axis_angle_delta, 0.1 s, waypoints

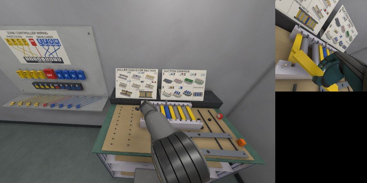R 458 79 160, -3 -4 -100, 81 -59 0, 25, tips 12 20 104, 17 58 105, 3 59 105. Base. Camera 26 165 714, 80 5 -60, 6 -100 0

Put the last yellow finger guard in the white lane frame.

position: 3.6 -0.8 -0.3; rotation: 0.04 -0.04 -1.00 15.5; gripper: 1.0; thumb: 0.1 1.5 -0.4; index: 0.0 -1.1 -0.3; middle: 0.0 -0.4 -0.1
base: 0.0 0.1 0.0
